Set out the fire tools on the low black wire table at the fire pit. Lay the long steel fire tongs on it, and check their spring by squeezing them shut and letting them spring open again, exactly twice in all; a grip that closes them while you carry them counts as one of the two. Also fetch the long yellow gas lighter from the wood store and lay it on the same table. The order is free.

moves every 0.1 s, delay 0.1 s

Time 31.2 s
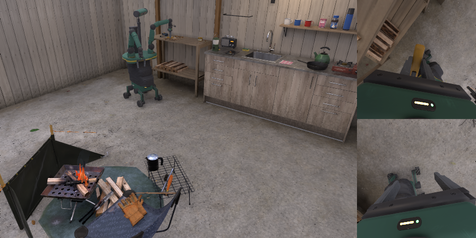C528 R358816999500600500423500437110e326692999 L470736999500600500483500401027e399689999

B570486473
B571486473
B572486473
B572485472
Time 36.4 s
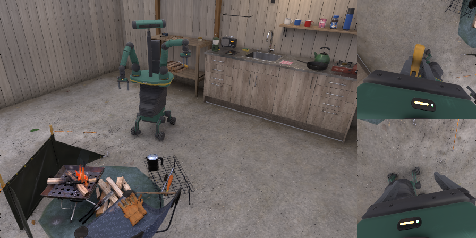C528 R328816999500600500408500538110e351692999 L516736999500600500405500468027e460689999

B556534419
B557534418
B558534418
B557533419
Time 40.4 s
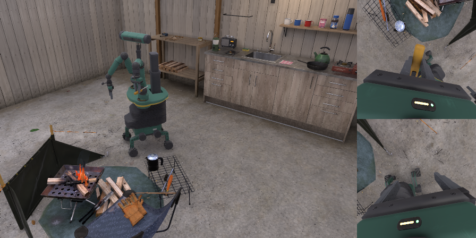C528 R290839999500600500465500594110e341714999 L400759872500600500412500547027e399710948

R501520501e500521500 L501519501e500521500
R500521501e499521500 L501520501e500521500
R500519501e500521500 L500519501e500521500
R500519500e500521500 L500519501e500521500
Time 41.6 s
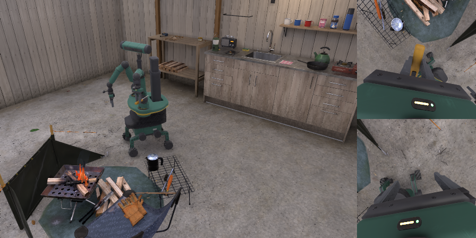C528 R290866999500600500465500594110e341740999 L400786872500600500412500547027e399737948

R501520501e500521500 L501520501e500521500
R500521500e499521500 L501520501e500521500
R500520500e500521500 L500519501e500521500
R500518501e501521500 L500518501e500521500
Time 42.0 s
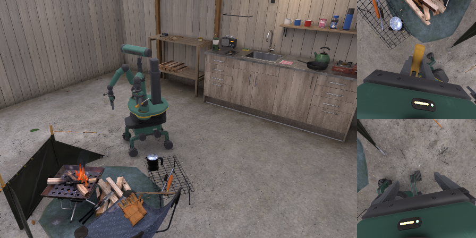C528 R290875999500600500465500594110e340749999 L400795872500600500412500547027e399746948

R500519501e500521500 L501520501e500521500
R500520501e500521500 L501519501e500521500
R501521500e500521500 L500520501e500521500
R501519500e501521500 L500519501e500521500
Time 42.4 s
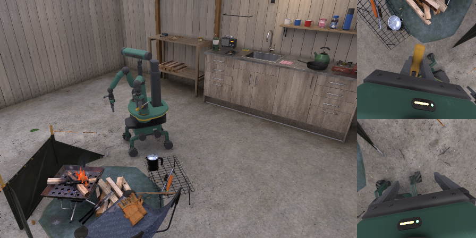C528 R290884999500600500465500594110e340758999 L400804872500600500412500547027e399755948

R500519501e500521500 L501519501e500521500
R500520501e500521500 L501519501e500521500
R500520501e500521500 L501519501e500521500
R501519500e501521500 L500518501e499521500
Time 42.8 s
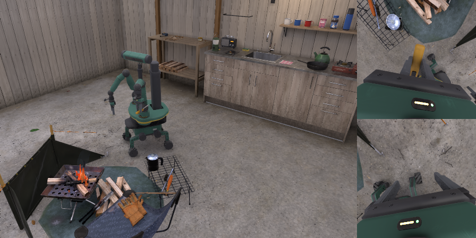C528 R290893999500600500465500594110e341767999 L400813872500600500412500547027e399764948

R501520500e500521500 L500519501e500521500
R500520500e499521500 L500520501e500521500
R500520501e500521500 L501519501e500521500
R500519501e500521500 L501519501e500521500
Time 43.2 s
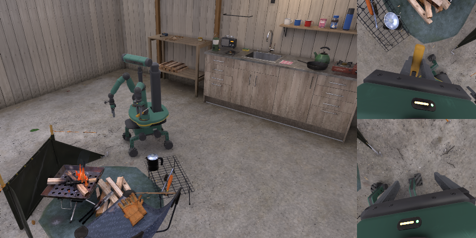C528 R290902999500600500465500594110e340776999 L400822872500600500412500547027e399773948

R500519501e501521500 L501519501e500521500
R500520500e500521500 L501519501e500521500
R501519500e501521501 L500518501e500521500
R501517500e502520501 L500516501e499521499
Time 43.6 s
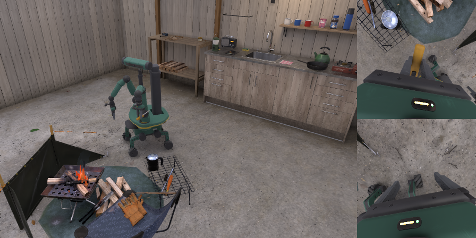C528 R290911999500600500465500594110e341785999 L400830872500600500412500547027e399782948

R500513501e505519501 L501513501e499521498
R500510501e503515501 L500510501e499516498
R500507500e501509501 L501506501e500510499
R500504500e499504500 L500503501e500504500
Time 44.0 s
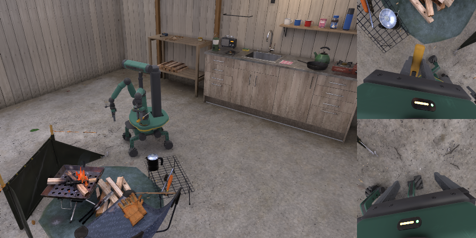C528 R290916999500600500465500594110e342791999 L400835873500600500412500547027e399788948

hold
hold
hold
B501502500
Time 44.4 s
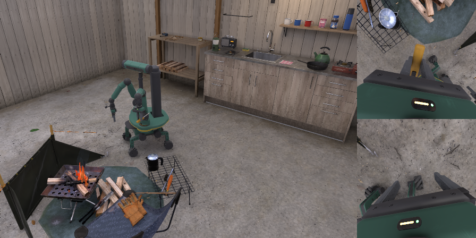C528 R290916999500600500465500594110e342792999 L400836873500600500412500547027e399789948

B503509499
L501499500 B507519497
B511530495
B515540493
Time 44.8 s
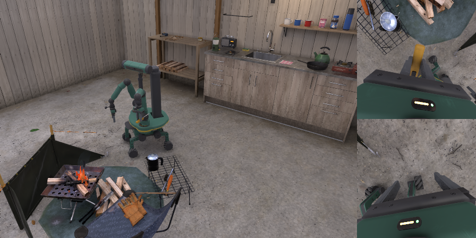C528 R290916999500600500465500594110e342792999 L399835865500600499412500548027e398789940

B518547492
B521553491
B522557491
B523560490
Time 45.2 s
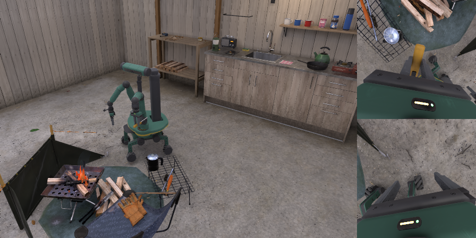C528 R290916998500600500468500595110e343792999 L395836840500600500414500550027e396789915

B523561490
B523559490
B522555491
B520551492
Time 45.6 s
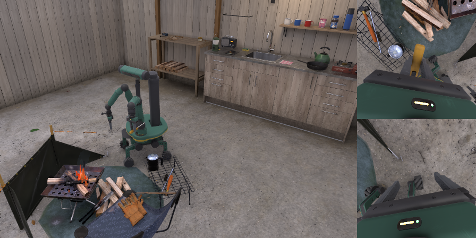C528 R290916974500600500471500596110e342792987 L390835813500600499415500553027e393789887

B517544493
B513535494
B509525496
R500500501 B506515497
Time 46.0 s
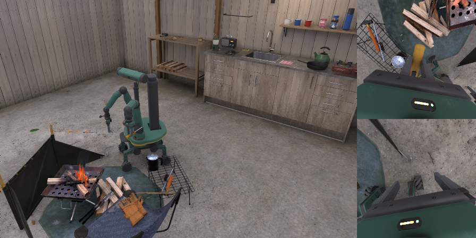C528 R289916958500600500472499596110e342792970 L386836795500600500416500554027e390789870

hold
hold
hold
hold
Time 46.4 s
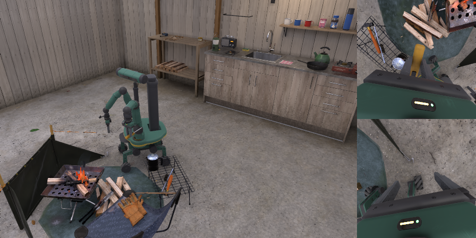C528 R289916958500600500473500596110e342792969 L385835794500600499416500555027e390789869

hold
L508509497
L519519494
L531530491500501500500
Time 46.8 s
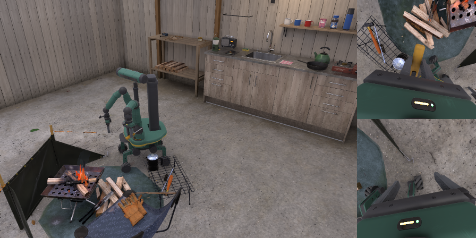C528 R289916957500600500473500596110e342792969 L389839793500600500416500555027e391789869

L539538489
L544542487500501500500
L545544487500501499500
L546544487
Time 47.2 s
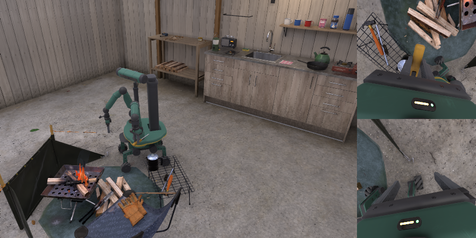C528 R289916957500600500473500596110e342792969 L409859788499600501417499556027e390790864

L546544488499501499500
L546545488
L545546487500501499500
L543548488500501499500
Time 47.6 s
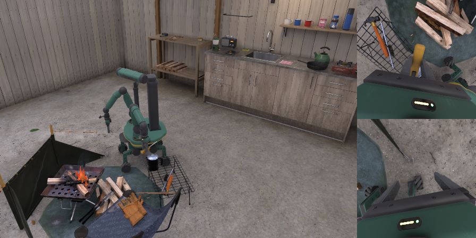C528 R289916957500600500473500596110e342792969 L426875784499600501418499557027e390793850

L540550489
L535553490499501499500
L531556490
L527559492
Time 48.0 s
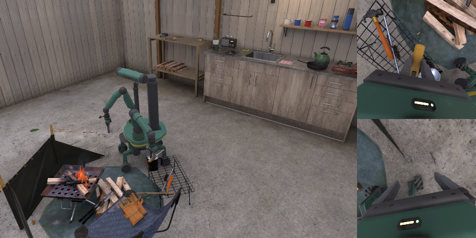C528 R289916957500600500473500596110e342792969 L441898780500600501419499558027e394802835

L523560493
L520561493
L518561494
L512560496
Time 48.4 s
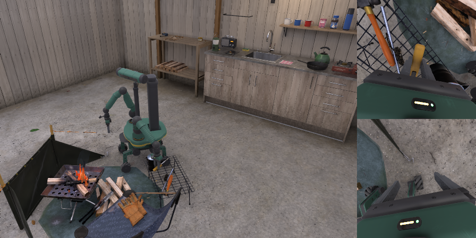C528 R289916957500600500473500596110e342792969 L451924778500600501419499558027e402814822

L506555497
L502542498
L500528499
L499518499
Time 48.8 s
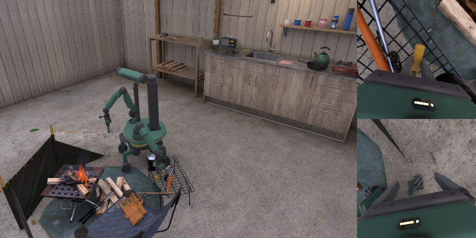C528 R289916957500600500473500596110e342792969 L452942777500600500419500558027e407823815

L499514499
L499508499
L499502499500500500531
hold
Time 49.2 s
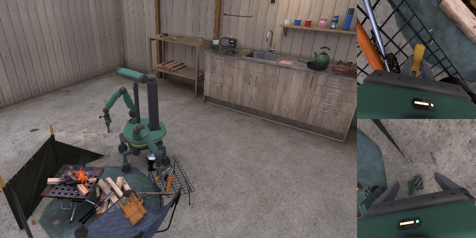C528 R289916957500600500473500596110e342792969 L452945777500600500419500558028e408825814

hold
L500500500
hold
hold
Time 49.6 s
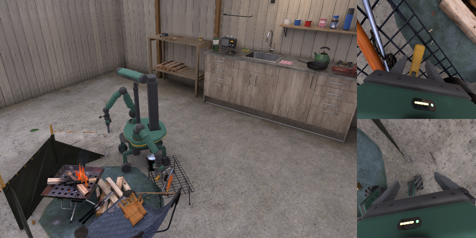C528 R289916957500600500473500596110e342792969 L452946777500600500419500558058e408825814

hold
hold
hold
hold
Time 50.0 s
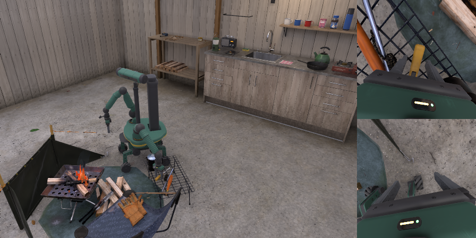C528 R289916957500600500473500596110e342792969 L452946777500600500419500558058e408825814

L499501498
hold
hold
hold
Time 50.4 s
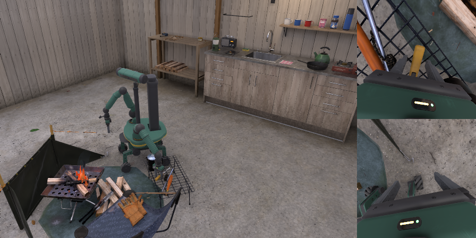C528 R289916957500600500473500596110e342792969 L452946777500600500419500558058e408826814

L500486500
L499469500
L494452498e485476514
L487447495500500500520e480474516
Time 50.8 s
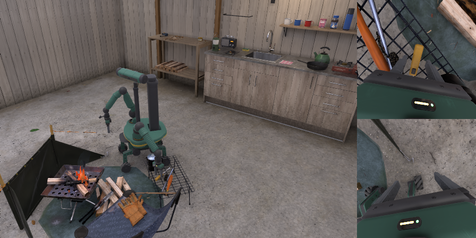C528 R289916957500600500473500596110e342792969 L451935776500600500419500558058e405819818

L468458488499501501500
L450475481498501502500
L439489477498501503500
L436496476497500503500
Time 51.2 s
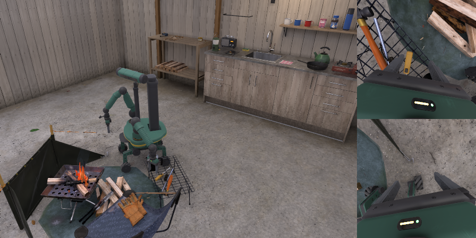C528 R289916957500600500473500596110e342792969 L433922769498600497419500559078e394811823

L436501476497500503500
L436503477497501503500
L436506476496501503500
L437508476495501504500e476506498
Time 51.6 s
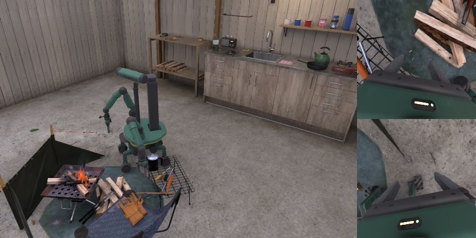C528 R289916957500600500473500596110e342792969 L402923758494599491420500560078e384811824

L437512476493501505500
L437515475491501507500
L438518475490501508500
L439520475489500509500
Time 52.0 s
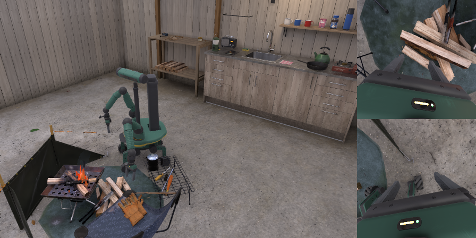C528 R289916957500600500473500596110e342792969 L379929749485597481421500561078e376815822

L439522476489500509500
L440523476489500508500
L441525477489501508500
L443527478489501508500
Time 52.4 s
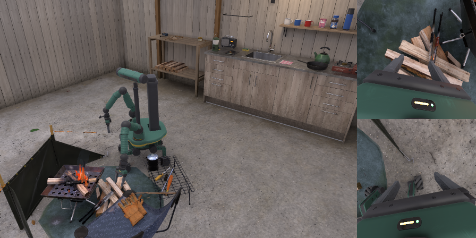C528 R289916957500600500473500596110e342792969 L353939739474591467421500561078e374822817

L451530483492500507500
L459534488494500505500
L465537493496500503500
L470539495497500502500
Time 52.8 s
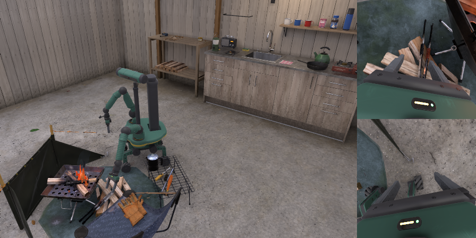C528 R289916957500600500473500596110e342792969 L335953734468586459421500561078e374835809

L476533497497500502500
L484525497
L492512497
L498505499
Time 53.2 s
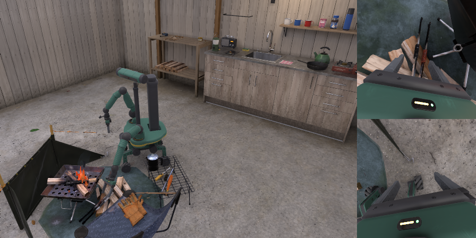C528 R289916957500600500473500596110e342792969 L327963733467584457421500561078e374846805

hold
hold
hold
hold
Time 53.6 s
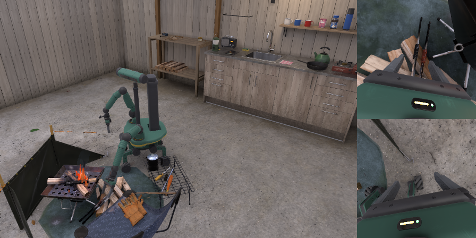C528 R289916957500600500473500596110e342792969 L327963733467584457421500561078e375846805

hold
hold
L500501500
hold
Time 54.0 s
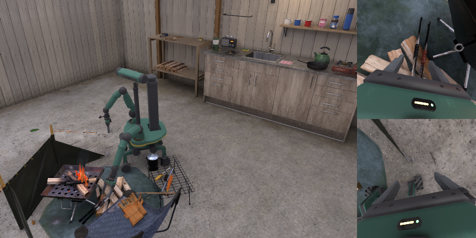C528 R289916957500600500473500596110e342792969 L327964733467584457421500561078e375846805

hold
hold
L493508497
L486517493
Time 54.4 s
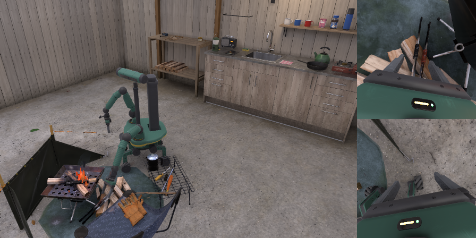C528 R289916957500600500473500596110e342792969 L325966732466584457421500561078e373848805

L481523491
L482523490499500500500
L485520490e478529504
L489517490e480526506
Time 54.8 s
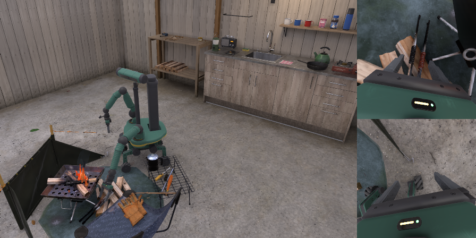C528 R289916957500600500473500596110e342792969 L318975728466584457421500562078e363859807

L491514490
L492514490
L492514490
L493513491
